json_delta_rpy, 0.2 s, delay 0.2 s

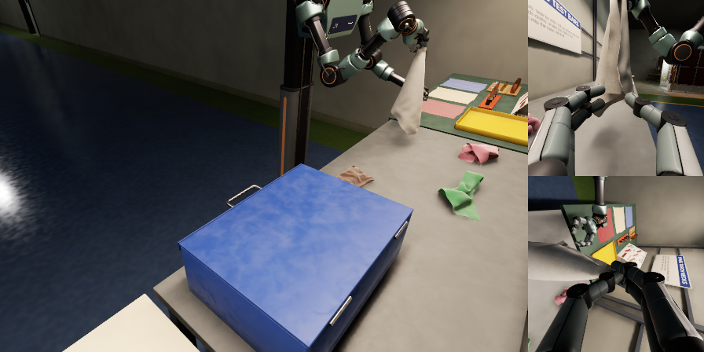R 497 -38 1246, 12 88 -47, 11 46 88, 0, tips 0 2 142, 12 1 146, -12 4 148. L 478 115 1003, 16 -97 19, -99 -16 0, 27, tips 0 21 144, 12 -23 145, -12 -23 145. Base. Camera 896 -1427 1458, -56 63 -54, 75 66 0

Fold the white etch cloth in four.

{"left": {"position": {"x": -0.8, "y": -2.3, "z": -0.4}, "rotation": {"roll": -0.2, "pitch": -0.2, "yaw": -0.3}, "grip": 0.26}}
